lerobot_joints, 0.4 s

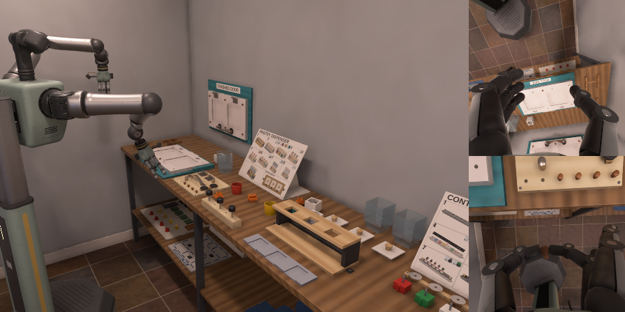R joints 94 56 -117 124 -66 -31 -96, 473 -293 938, 32 -11 -94, -34 -94 0, 10, tips 0 -18 129, 23 91 138, 0 10 130, -23 83 143. L joints 140 19 -133 83 -75 49 13, 577 191 1273, -1 0 -100, 63 77 -1, 76, tips 0 48 145, 23 -46 147, 0 -46 146, -23 -46 147. Torso joints 825. Base. Camera -740 -1662 1619, 78 54 -32, 57 -82 0
{"right_j1.pos": 94.1, "right_j2.pos": 55.9, "right_j3.pos": -117.4, "right_j4.pos": 124.0, "right_j5.pos": -66.3, "right_j6.pos": -31.2, "right_j7.pos": -95.6, "right_grip.pos": 8, "right_thumb_x.pos": 0.0, "right_thumb_y.pos": -17.7, "right_thumb_z.pos": 129.3, "right_index_x.pos": 23.0, "right_index_y.pos": 91.3, "right_index_z.pos": 138.5, "right_middle_x.pos": 0.0, "right_middle_y.pos": 9.6, "right_middle_z.pos": 130.0, "right_ring_x.pos": -23.0, "right_ring_y.pos": 82.6, "right_ring_z.pos": 142.8, "left_j1.pos": 139.8, "left_j2.pos": 18.6, "left_j3.pos": -133.2, "left_j4.pos": 82.8, "left_j5.pos": -75.3, "left_j6.pos": 49.2, "left_j7.pos": 12.9, "left_grip.pos": 60, "left_thumb_x.pos": 0.0, "left_thumb_y.pos": 48.0, "left_thumb_z.pos": 144.5, "left_index_x.pos": 23.0, "left_index_y.pos": -45.8, "left_index_z.pos": 146.7, "left_middle_x.pos": 0.0, "left_middle_y.pos": -45.7, "left_middle_z.pos": 146.3, "left_ring_x.pos": -23.0, "left_ring_y.pos": -45.9, "left_ring_z.pos": 146.9, "t1.pos": 825.1, "forward.pos": 0.0, "left.pos": 0.0, "turn_left.pos": 0.0}

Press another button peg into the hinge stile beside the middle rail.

{"right_j1.pos": 91.8, "right_j2.pos": 55.2, "right_j3.pos": -121.0, "right_j4.pos": 121.8, "right_j5.pos": -57.3, "right_j6.pos": -49.6, "right_j7.pos": -100.4, "right_grip.pos": 0, "right_thumb_x.pos": 0.0, "right_thumb_y.pos": -13.7, "right_thumb_z.pos": 127.3, "right_index_x.pos": 23.0, "right_index_y.pos": 91.3, "right_index_z.pos": 138.6, "right_middle_x.pos": 0.0, "right_middle_y.pos": 4.4, "right_middle_z.pos": 127.7, "right_ring_x.pos": -23.0, "right_ring_y.pos": 82.3, "right_ring_z.pos": 142.9, "left_j1.pos": 139.9, "left_j2.pos": 18.5, "left_j3.pos": -133.2, "left_j4.pos": 82.7, "left_j5.pos": -75.3, "left_j6.pos": 49.4, "left_j7.pos": 12.8, "left_grip.pos": 61, "left_thumb_x.pos": 0.0, "left_thumb_y.pos": 48.1, "left_thumb_z.pos": 144.4, "left_index_x.pos": 23.0, "left_index_y.pos": -46.2, "left_index_z.pos": 146.7, "left_middle_x.pos": 0.0, "left_middle_y.pos": -46.1, "left_middle_z.pos": 146.3, "left_ring_x.pos": -23.0, "left_ring_y.pos": -46.2, "left_ring_z.pos": 146.9, "t1.pos": 824.5, "forward.pos": 0.0, "left.pos": 0.0, "turn_left.pos": 0.0}
